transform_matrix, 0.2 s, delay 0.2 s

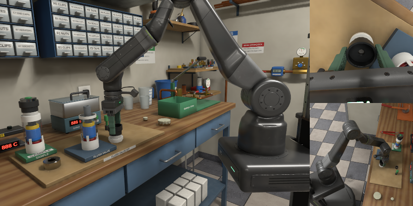R 577 -117 64, 1 0 -100, 13 99 0, 57. Base. Camera 409 684 321, 1 -98 -19, -100 0 -3
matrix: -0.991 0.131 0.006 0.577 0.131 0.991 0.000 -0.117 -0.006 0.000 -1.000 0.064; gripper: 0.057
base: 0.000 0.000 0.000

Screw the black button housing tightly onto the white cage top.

matrix: -0.507 0.862 -0.003 0.575 0.862 0.507 0.000 -0.118 0.001 -0.002 -1.000 0.050; gripper: 0.046
